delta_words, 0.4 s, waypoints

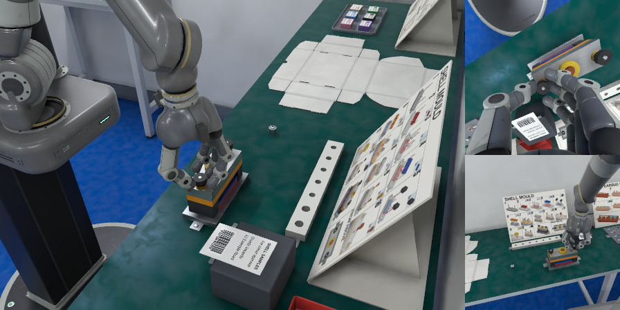R -92 556 654, 6 100 5, 82 -8 57, 24, tips 0 -23 176, 30 11 175, 0 24 179, -30 12 175. Camera 670, -3 61 79, 100 5 0

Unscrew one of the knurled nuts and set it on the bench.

R right 1 ccw 44 close 15t500507497i500500500m500498500r500500500
